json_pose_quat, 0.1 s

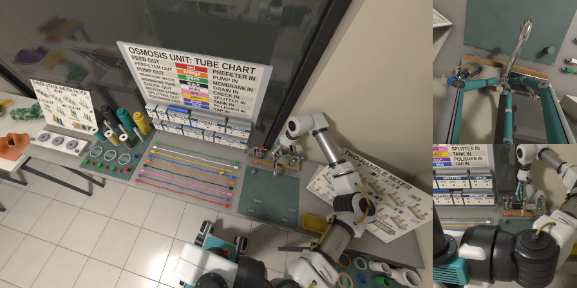R 645 -141 95, 3 1 -100, 18 98 1, 30, tips 0 -25 198, 16 7 198, -13 19 198. Base. Camera 99 19 974, 47 19 -86, 36 -93 0
{"arm": {"position": [0.645, -0.141, 0.095], "rotation": [0.012, 0.092, 0.996, 0.004], "gripper": 0.030, "thumb": [0.000, -0.025, 0.198], "index": [0.016, 0.007, 0.198], "middle": [-0.013, 0.019, 0.198]}, "base": [0.000, 0.000, 0.000]}

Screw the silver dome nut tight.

{"arm": {"position": [0.648, -0.143, 0.094], "rotation": [0.016, -0.066, 0.998, 0.002], "thumb": [0.000, -0.027, 0.198], "index": [0.012, 0.005, 0.196], "middle": [-0.016, 0.017, 0.198]}}
